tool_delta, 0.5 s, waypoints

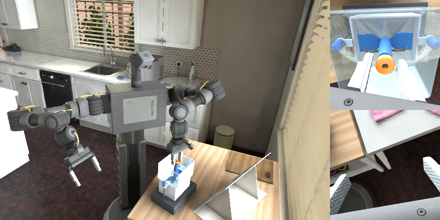R -320 733 834, 49 82 -31, -53 0 -85, 110. L 93 770 1013, 0 100 1, -79 1 -61, 36. Base. Camera 1016, 2 42 91, 100 -4 0

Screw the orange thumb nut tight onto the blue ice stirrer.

R500500500 L501500500500500371500
